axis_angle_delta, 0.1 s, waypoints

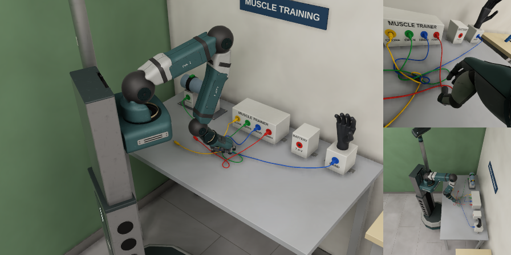R 403 55 58, 7 38 -92, 89 -44 -11, 11, tips 17 29 106, 18 65 108, 7 43 74. Base. Camera -283 -1299 1228, 31 77 -56, 91 -41 -6

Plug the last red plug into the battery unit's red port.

position: -1.5 11.8 -0.6; rotation: -0.03 -0.18 0.98 21.9; gripper: 1.2; thumb: 0.0 0.0 -0.1; index: 0.0 0.0 0.0; middle: 0.0 0.0 -0.1
